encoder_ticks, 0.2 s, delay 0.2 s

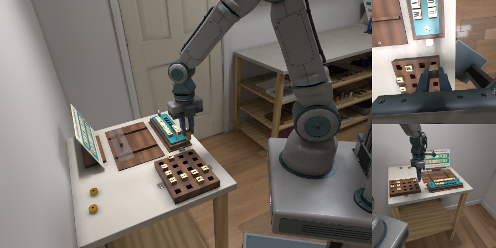R joints 4 15 -5 124 2 41 -136, 450 -52 115, 0 0 -100, -80 -60 0, 18. Torso joints 519. Base. Camera 243 714 615, 23 -83 -51, -97 -22 -8
2090,2218,1996,3456,2072,2519,497,18,519,0,0,2048

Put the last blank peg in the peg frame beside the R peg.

2164,2313,1963,3309,2097,2572,380,0,519,0,0,2048
